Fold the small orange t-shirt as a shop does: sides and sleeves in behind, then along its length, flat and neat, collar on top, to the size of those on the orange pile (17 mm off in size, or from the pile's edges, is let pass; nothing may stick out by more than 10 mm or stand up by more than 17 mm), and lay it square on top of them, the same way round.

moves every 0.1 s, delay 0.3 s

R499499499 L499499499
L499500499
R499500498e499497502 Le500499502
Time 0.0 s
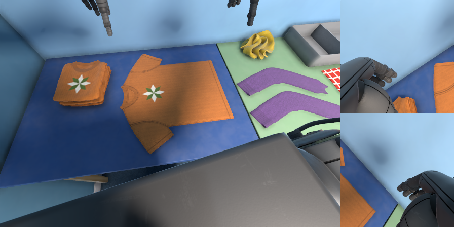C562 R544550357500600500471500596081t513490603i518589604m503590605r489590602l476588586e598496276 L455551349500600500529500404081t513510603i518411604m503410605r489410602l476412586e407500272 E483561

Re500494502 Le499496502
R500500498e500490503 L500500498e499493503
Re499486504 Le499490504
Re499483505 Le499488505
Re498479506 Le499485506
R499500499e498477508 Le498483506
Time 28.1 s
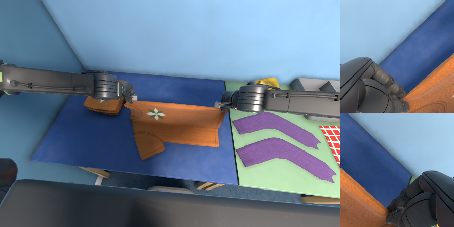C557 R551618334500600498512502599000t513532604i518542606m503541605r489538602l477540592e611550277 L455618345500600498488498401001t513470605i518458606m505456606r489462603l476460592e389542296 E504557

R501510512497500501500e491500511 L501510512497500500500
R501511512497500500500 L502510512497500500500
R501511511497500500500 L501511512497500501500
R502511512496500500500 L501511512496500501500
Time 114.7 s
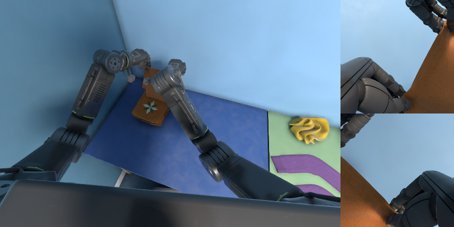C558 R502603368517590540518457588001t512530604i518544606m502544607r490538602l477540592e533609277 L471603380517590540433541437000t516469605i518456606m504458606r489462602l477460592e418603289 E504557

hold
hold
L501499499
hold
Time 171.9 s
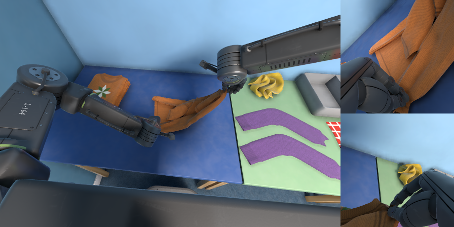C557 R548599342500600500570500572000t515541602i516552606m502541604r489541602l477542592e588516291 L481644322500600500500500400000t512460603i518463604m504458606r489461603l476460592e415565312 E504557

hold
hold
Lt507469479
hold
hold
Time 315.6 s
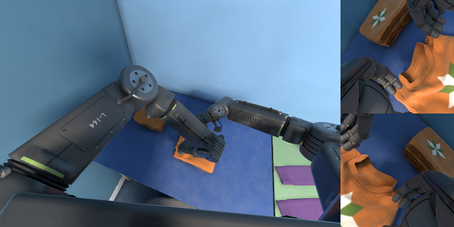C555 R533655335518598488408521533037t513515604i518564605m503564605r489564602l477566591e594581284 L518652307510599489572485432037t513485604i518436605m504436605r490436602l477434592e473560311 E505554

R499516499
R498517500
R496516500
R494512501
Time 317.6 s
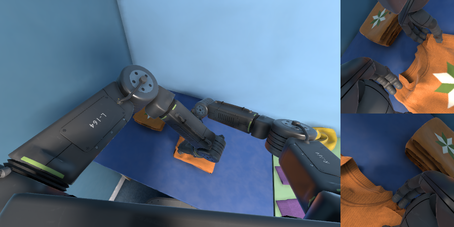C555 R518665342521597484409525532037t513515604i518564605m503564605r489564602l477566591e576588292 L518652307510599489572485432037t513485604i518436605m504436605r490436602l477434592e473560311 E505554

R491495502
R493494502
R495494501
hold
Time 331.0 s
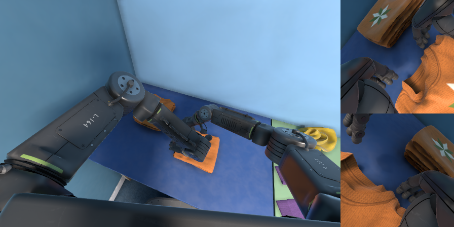C555 R518670341507599489406510532076t513495604i518583605m504583605r489584602l477583588e578593287 L510659312515599495571485432078t513506605i518415606m503415605r490415602l477416588e463567313 E505554

R499500499500500498500 L496515502e494517496
R499500499 L497514502e496518495
R499500499499500498500 L498515502e496517495
R499501499 L499514501e497516495
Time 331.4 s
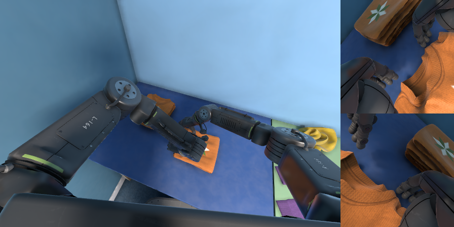C555 R518670341508599489406511531076t513495604i518583605m504583605r489584602l477583588e578593288 L508663313515599495572485432078t513506605i518415606m503415605r490415602l477416588e460572313 E505554

L499514501e497515495
R499501499500500499500 L499512501e497514495
R500501499500500498500m500501501 L499511501e498512495
L499507500501500500500e498509496
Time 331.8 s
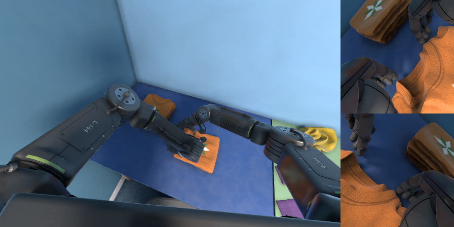C555 R518671341510599488406513531076t513495604i518583605m504583605r489584602l477583588e577593288 L507667314515599495572485432078t513506605i518415606m503415605r490415602l477416588e459577311 E505554

hold
hold
hold
hold
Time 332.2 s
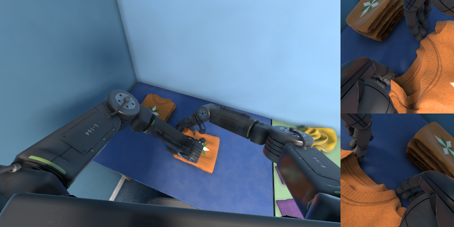C554 R518671342511599489406514531076t513495604i518583605m504584605r489584602l477583588e577592289 L507670315515599496572486432078t513506605i518415606m504416605r490415602l477416588e459580310 E505554

R501501499t500507500i500493500m500494500r500495500l500495502 L500502499t500495500i500504500m500506501r500505500l500504502
R502501498t500513500i500487500m500488500r500490500l500490504 L501502498t500489500i500509500m500512501r500511500l500509504
R503501498499500498500t500513500i500487500m500487500r500489500l500489503 L502501497498500498500t500489500i500510500m500513501r500512500l500510504
R503500498t500513500i500488500m500487500r500489500l500489501 L503501495t500490499i500509499m500513500r500512500l500511502
R504499498499500498500t500506500i500494500m500490500r500490500l500498499 L504501495498500497500t500489499i500509499m500512500r500506500l500505501
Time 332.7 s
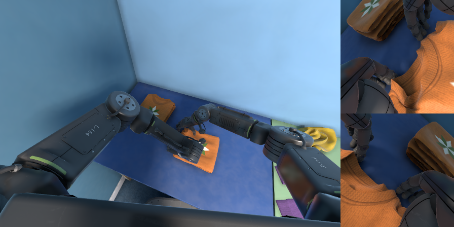C554 R519671342511599489406514531070t513499604i518579605m504582605r489581602l477580590e577592289 L507671315514599496572487432074t513503605i518418606m504416605r490418602l477418589e459580310 E505554

R504499498499500498500t500506500i500495500m500495500r500495500 L503501495498500497500t500493500i500501500m500502500l500502500
R503499497499500497500t499500500i500499500m500501500r500495500l499499499 L503500496t501477497i500510500m500506500r500504500l500503500
R503499497499500497500t500515498i500492499m500498500r500494500l499494500 L502500496498500498500t503465490i500518497m500510498r500505500l500505500e495504499
R503499498499500497500t502529492i500485497m500493499l500493500 L502500496498500498500t504463486i500522496m500514498r500506500l500505500
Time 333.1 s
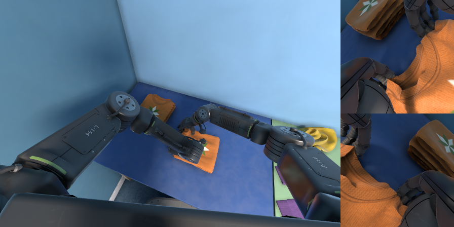C555 R520671341512598488406516531043t513511604i518566605m504567605r489568602l478568592e578592289 L508671314516599495571485432048t513491604i518430605m504430605r490430602l477429592e458581310 E505554

R504499498499500497500t504538486i499479495m500488498r500496500l500495500 L502500497498500497500t502477490i500516496m500513498r500509500l500508500
R503500498499500497500t503524491i499486496m500490498r500494500l500494500 L502500496498500497500t500495499i499509498r500510500l500510500
R503500498499500496500t500505499i500494499m500493499r500492500l500492500 L503500496497500497500t499503503i499505500m500504501r500508500l500509500
R503500498499500496500t500498502i500495500m500497500r500493500l500493500 L503500496497500497500t499505503i500503500r500506500l500506500
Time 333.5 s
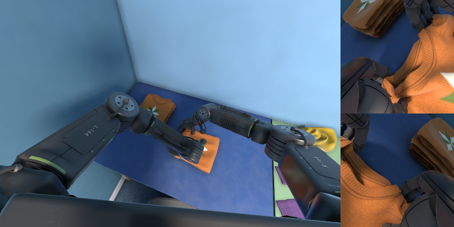C555 R521671340515598487407519531016t514530601i518555603m504562604r489562603l477563592e578591289 L509671313518598493571482432006t515461598i518444604m504440603r490436602l477434592e457581310 E505554

R503500498499500496500t499495503i500497501m500498501r500495500l500495500 L502500497497500497500t499506503i500502500r500504500l500504500
R502499498499500497500t499494503r500496499l500496500 L501500497t499506503r500504500l500503500
Rt499495502r500496499l500497500 Lt499506502i500501500
Rt499496502i500499500l500497500 Lt499505502i500500501
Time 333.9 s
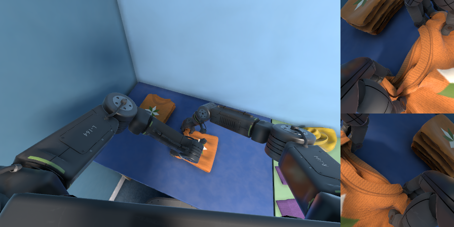C555 R522671340519597485408523531006t514536600i517552604m504556604r489554603l477555592e578591290 L510671312521597490571478433008t515465601i517445604m504444605r490446603l477445592e456582310 E505554

Rt500496501r500498500 L500500499l500501500
R500500499t500497501 Lt499503501i500499500
Rt500497501m500500501r500499500l500499500e499497503 Lr500502500l500501500
Ri500501501
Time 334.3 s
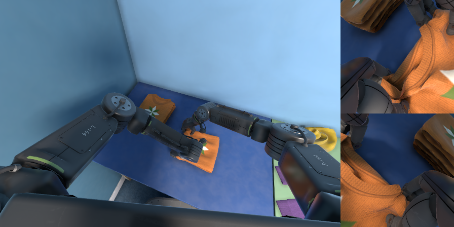C555 R523671340521597485408525531012t513529603i517551605m504555604r489549602l476551592e578590290 L510671311522597489570476433014t514472604i517445605m504445605r490449603l477447592e456582310 E505554

hold
Rm500499500r500499500l500499500
Ri500499500r500498500 Lt499502501
hold
Rl501499500
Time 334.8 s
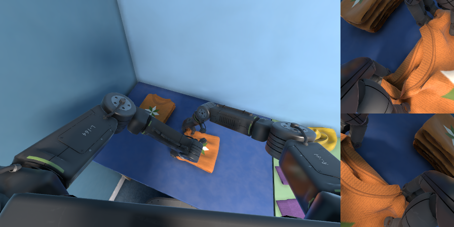C555 R523671340521597485408525531014t513527604i517552606m504555605r489549602l476550592e578589290 L510671311522597489570476433015t513472604i517445605m504445605r490450603l477448592e456582310 E505554

L500500499
hold
L500501499
Rm500499500
hold
L500500499
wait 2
Rt500509498i500495498m500498499 Lt500493498i500504500m500503500
Rt502521492i500488496m500494498 Lt502480492i500511497m500506498
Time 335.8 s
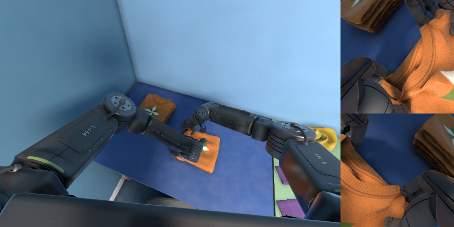C555 R523671340521597485408525531013t513527604i517551606m504553605r489547602l477548592e578589291 L511671311522597489570476433016t513473604i517445605m504445605r490450603l477448592e456582310 E505554

Rt504532483i499482492m500491496 Lt504469484i499518494m500510497l500501500
Rt504531481i499482491m500491496r500499500l500499500 Lt504469482i499517493m500510496r500501500l500502500
Ri500481491m500492497r500498500
Rt505530482l500498500 Li500517493m500510497r500502499
R500498499m500491497 L499499499t505471483i500518493l500501500
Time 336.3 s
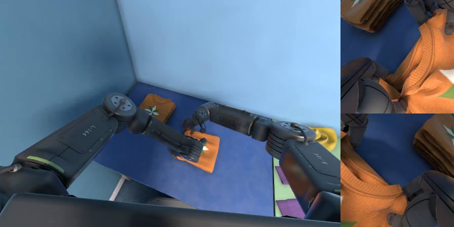C555 R523671340521597485408525531002t512534602i515548604m503549603r489547602l477548592e578589291 L511671311522597489570476433005t513466602i517449604m503448604r490450603l476449592e456582310 E505554

R500495499t504530482i498480491r501498500l500498500 L499496499t505471482m501510496r500502500l500502500
R501491499500501500500i498479491m501490496r501497500l500498500 L499492498499500499500t505470482i501519492m501511496r500503500
R501488499t504531481 L500489498
R502486499i498478490m501490496 L500487498500501499500l500501500
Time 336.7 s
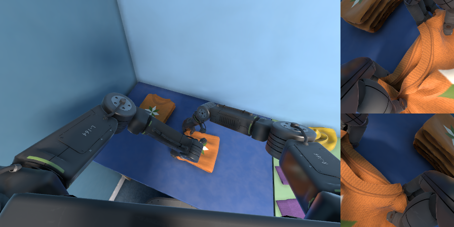C555 R523670340521597485408525531002t514535602i519549605m503549604r489546602l477546592e578589291 L511670311522597489570476433004t512466602i513449604m503449605r490451602l476451592e456582310 E505554

R502485498500502500500r500498500l500499500 L501485498500502500500t505469481i504520492l500501500
R503484498i499477489l500499500 L501484499m501511495r500501500
R503483497500502500500t504532480m501490495r500498499 L501483499500502501500e501487505
R504483497501503501500l500499500 L501483499500502501500r500502500l500501500e502483506
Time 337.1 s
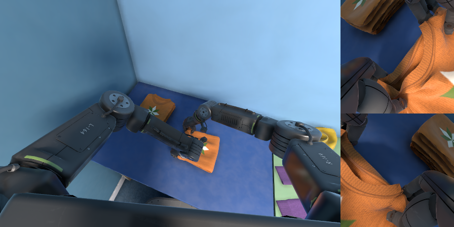C555 R523667340521597485408525532001t514535603i517549606m503548605r490544603l477545592e580587290 L511667311523597488569475432004t513465602i513449604m502450605r489454602l476452592e455580311 E505554

R504482497501503501500 L501483498501503501500e505482506
R505482497501503501500 L502483498501503501500e505480506
R505482497500503502500 L502483498501504501500e507481505
R505484497500504502500 L502484499501504501500t505469481e507480505
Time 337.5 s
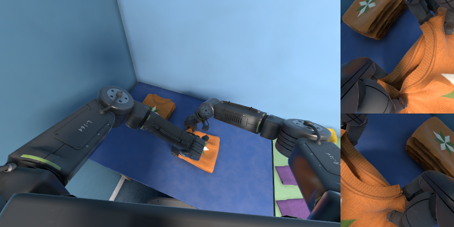C555 R525662339520597485409524534001t514535603i517548606m503548605r490543602l477543592e584585290 L511662311522597488568476431003t513465602i513449605m502450605r489455603l476453592e455576312 E505554

R505485497501504502500 L501485499502503501500e507483504
R504487497501503502500 L500487499502503502500e507485503
R504488497501503502500 L500488499502503502500i503521491e506487502
R503490498 L500491498e506491501
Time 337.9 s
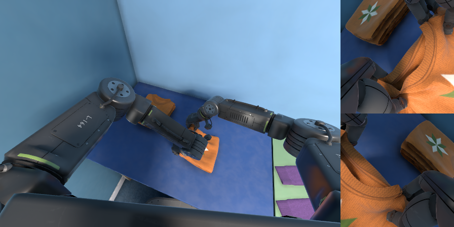C555 R526657339517597484410522538001t514535603i517549606m503548605r490543602l477543592e588583288 L512657311520597488565478428003t513465603i513449605m502450605r489455603l476453592e457570314 E505554

L500494499i501522491
Lm502510496l501501500
Lt503468480
Li498522490m501511495r500501499
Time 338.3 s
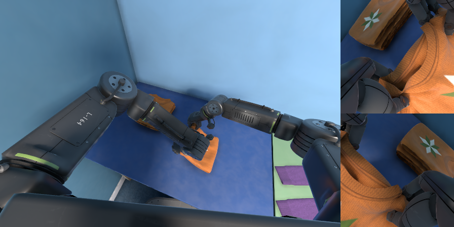C555 R527654338515598485411520540001t514535603i517549606m503548605r490543602l477543592e591582287 L512654311518598490564480426003t516465603i521449605m502451605r489455603l476453592e459567315 E505554

L499499499
Lm501511495r500501500
Lt504468480r500501500l500501500
hold
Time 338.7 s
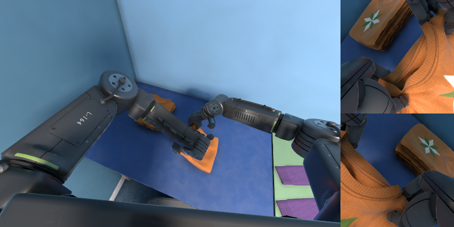C555 R527654338515598485411520540001t514535603i517549606m503548605r490543602l477543592e591582287 L512654311518598489564480426002t514465603i517449606m502452605r489456602l477454592e459566314 E505554

L499499499
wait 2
R501495498500503501500 L498494500501503500500
R502490498501506501500 L497489501501506501500
R504485497501509502500 L495485502502509501500
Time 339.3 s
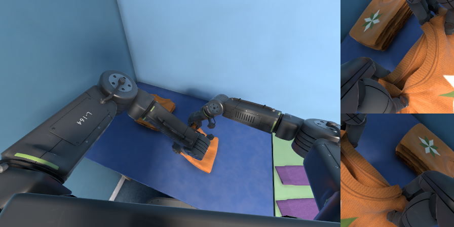C555 R527654338515598485411520540001t514535603i517549606m503548605r490543602l477543592e591582287 L512654311518598489564480426002t515465603i517449606m504452605r489456602l477455592e459566315 E505554

R504482497502510502500 L495483503502510501500
R505480497501511503500 L494481504503511501500e496480504
R505479497502512503500 L494479505503512502500i499523490
R505478497502513503500 L494478505503513502500
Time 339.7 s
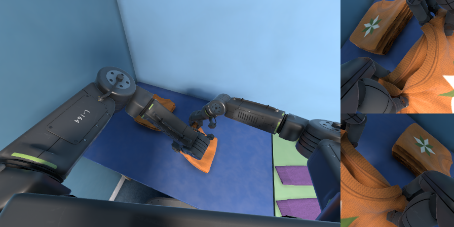C555 R529650338512598485414518547001t514535603i517549606m503548605r490543602l477543592e594580285 L511650311517598490558482421002t515465603i517449606m504452605r489456602l477455592e458563315 E505554

R505478496502514503500 L494478505503514502500
R505477495502515503500 L493477506503514502500t503467480r500501500
R505477495502515503500 L493477507503515502500
R505476495502516503500 L493476508504515502500
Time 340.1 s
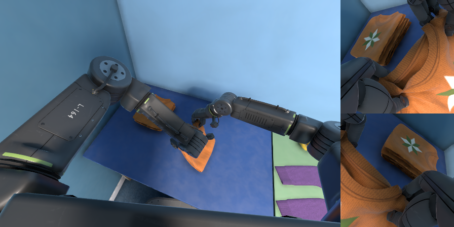C555 R530644337507599486420514558001t513535603i517549606m503548605r490543602l477543592e599578282 L510644313514599491547485413002t515465603i518449606m504452605r489456602l477455592e456556317 E505554

R505476495503516503500 L493476508504516501500t503467479m500512495r500501500
R504476494503517502500 L492476509504517501500e486473501
R503476494503517502500 L491476509504518501500i498524489l500501500e485473500
R500475495503518502500 L489475511504518501500r500501500e482472499
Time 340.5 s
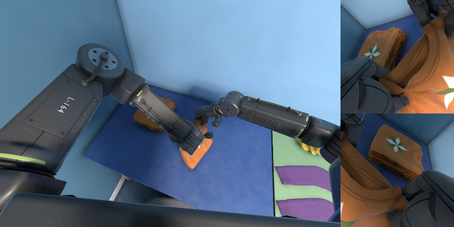C555 R532637336502599487430510571001t513535603i517549606m503548605r490543602l477543592e603576278 L508637316510599493533490406002t516464603i518448606m503452605r489457602l477455592e453549318 E505554

R497475496504518503500 L486475513504518501500e477471498
R493474497504519503500 L483474515505519500500e471470497
R489474498504519503500m501489495 L480474517505519500500
R485474499504520502500 L477474518505520500500
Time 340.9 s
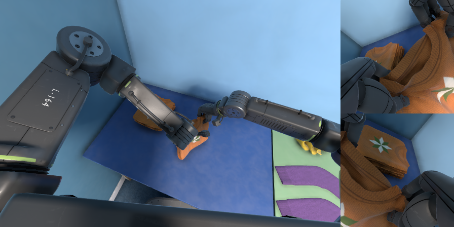C555 R532630335497600491445506583001t513535603i517549606m503548605r490543602l477543592e606574275 L505630319508600495515494401002t517465603i519448606m502453605r489457603l477456592e447540318 E505554

R481475499505520502500 L474475519504520500500e452479491
R478476500505520501500r500498500 L472477520504519500500e442492490
R476477501505519501500 L471478521504519499500e435501486
R474480501504519501500e478500525 L470480521504518499500e434507484
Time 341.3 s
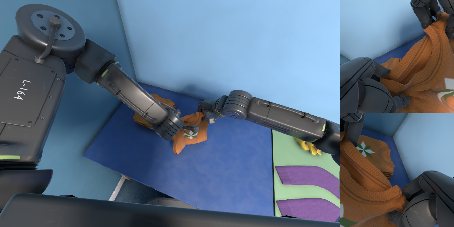C555 R529622335493600496463501593001t513535603i517549606m503548605r489543602l477543592e605575276 L499622325507600498494499400001t517464603i519448606m502453605r489458603l477456592e436532316 E505554

R473483501503518501500e476495528 L470483521504518499500e438509480
R472486501503517500500e473489531 L470486519504517499500e443510479
R473490501503515500500e473486530 L472490517503515499500e451510478
R480493500502511500500e479488523 L479493512502511499500e465508484
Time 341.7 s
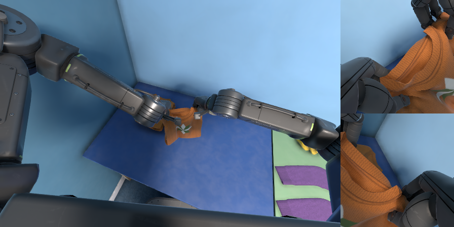C555 R522616335492600502482497598001t512535602i517548606m503548605r489542603l477543592e600576282 L491616332508600501475503403001t518464603i519448606m502453605r489458603l477456592e417532312 E505554

Lt501467479
hold
hold
Li497525489
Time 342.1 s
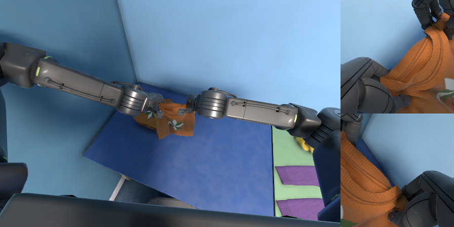C555 R515614336492600505495494600000t512535602i517548606m503548605r489542603l477543592e594573290 L484614337509600502462505408001t518464603i519448606m502453605r489458603l477456592e405535306 E505554

hold
Lr500501500
Lm502511494l500501500
hold
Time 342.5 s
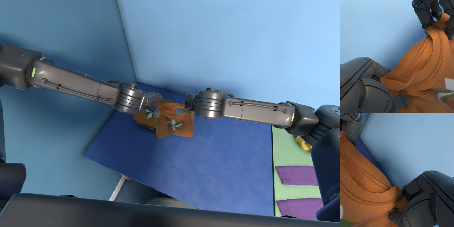C555 R515614336492600505496494600000t512535602i517548606m503548605r489542603l477543592e593572290 L483614337509600502461505408000t518464603i518448606m502453605r489458603l477456592e404535306 E505554

hold
hold
hold
hold
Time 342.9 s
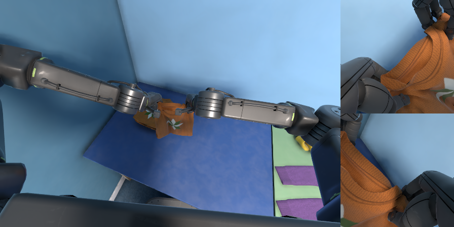C555 R515614336492600505496494600000t512535602i517548606m503548605r489542603l477543592e593572290 L483614337509600502462505408001t518464603i517448606m505453605r489459603l477457592e404535306 E505554

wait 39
R502499502501500500500e501496501 L502499503501500500500
R505499505502501500500e503493501 L505500506502501499500e502507502
R508499509e505490501 L508500510e503510504
R510499511503502500500e505488500 L510500513503502499500e504512504
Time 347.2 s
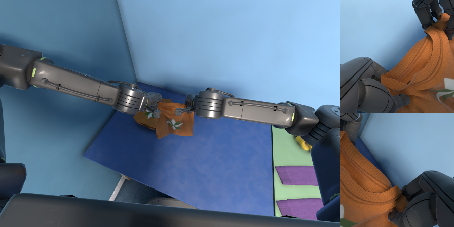C555 R515614336492600505496494600000t512535602i517548606m503548605r489542603l477543592e593572290 L483614337509600502462505408001t518464603i517448606m505453605r489459603l477457592e404535306 E505554

R512500513503502500500e506485500 L511499516503502499500e506510505
R513499514504502500500e506483500 L512499517504502499500e509508506
R514500516504502500500e506487499 L513499518504502498500e511506507
R514499517504502500500e505492498 L514499519504502498500
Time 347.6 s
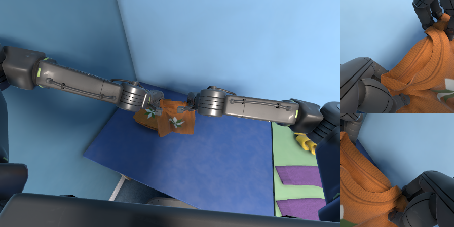C555 R517613340492599508498492600000t512535602i517548606m503549605r489542603l477543592e594569290 L486614341510599504460508409000t518464603i517448606m505453605r489459603l477457592e405538307 E505554

R514499517504503500500i499476489e505497497 L515499519504502498500
R515499517504503500500e505497497 L514499520504502498500
R514499516504503500500l500499500e504499497 L514499519504503498500
R514499516504502500500t506532480 L513499519504503498500
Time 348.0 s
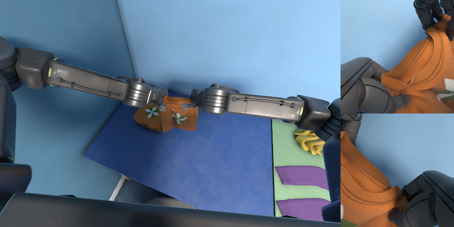C555 R521614345492599512500488599000t512535602i517548606m503549605r489542603l477543592e596566290 L490614347512599508458512410000t518464603i517448606m505453605r489459603l477457592e409539309 E505554

R512499515504502500500 L513499517504502498500
R512499514504502500500 L512499516504502498500
R510499512504502500500m501488494 L510499514
R509499510 L509499512m499512494
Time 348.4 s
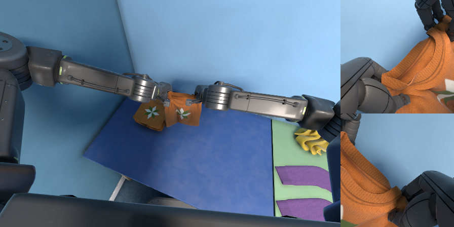C555 R526614350493598516502484599000t512535603i517548606m503549605r489542603l477542592e598565289 L495614353514598511456516412000t518463603i517448606m505453605r489459603l477457592e412541311 E505554

R506499506 L506499508502501499500
R503499503501501500500 L503499504
hold
Li499526488
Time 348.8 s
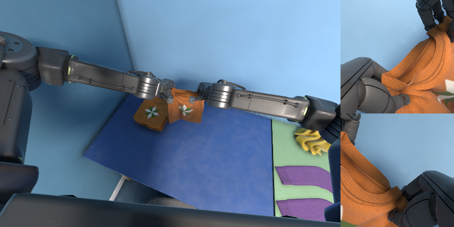C555 R529614354493598520504481598000t512535603i517548606m504549605r489542603l477542592e598565288 L498614358515598513455519413000t518463603i517448606m503453605r489459603l477457592e415542312 E505554

hold
hold
R500500499
hold
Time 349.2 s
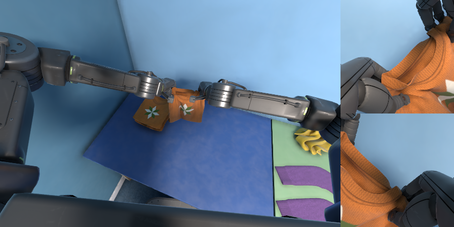C555 R529614354493598520505480598000t512535603i517548606m504549605r489542603l477542592e598566288 L498614358516598514455520413000t518463603i518448607m503453605r489459603l477457592e415542312 E505554

hold
hold
hold
hold
hold
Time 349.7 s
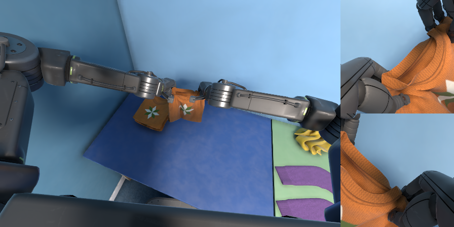C555 R529614355493598520505480598000t512535603i517548606m504549605r489542603l477542592e598566288 L498614358516598514455520413000t518463603i518448607m503453605r489459603l477457592e415542312 E505554

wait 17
Le495516499
Re499500501 Le488535496
L500500499e483552492
Le484561489
Le488565486
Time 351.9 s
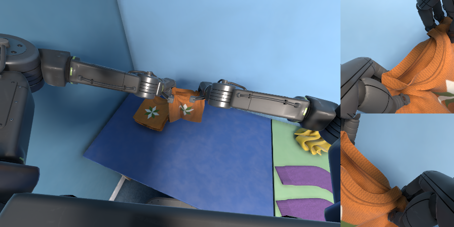C555 R529614355493598520505480598000t512535603i517548606m504549605r489542603l477542592e598566288 L498614358516598514455520413000t518463603i518448607m503453605r489459603l477457592e413546312 E505554

Le493567483
Le499567481
Le505567478
L499499499e512567476
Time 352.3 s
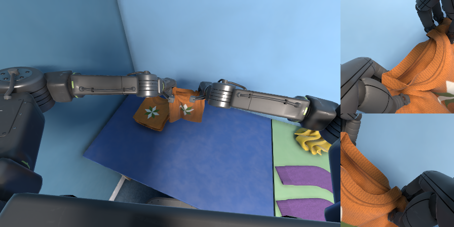C555 R529614355493598520505480598000t512535603i517548606m504549605r489542603l477542592e599565288 L499613358516598514454520413000t518463603i518448607m503453605r489459603l477457592e409564308 E505554

Le519566474
Le526565471
Le534563469
Le542560467
